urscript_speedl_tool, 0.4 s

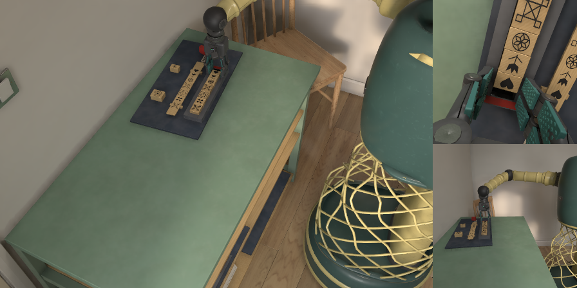R -35 1224 1397, 0 100 0, -94 0 35, 47. Camera 1272, -2 77 64, 100 3 0

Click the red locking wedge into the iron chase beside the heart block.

speedl(in_tool([-0.040, 0.031, -0.075, 0.00, 0.00, 0.10]), a=5)
rq_move(148)
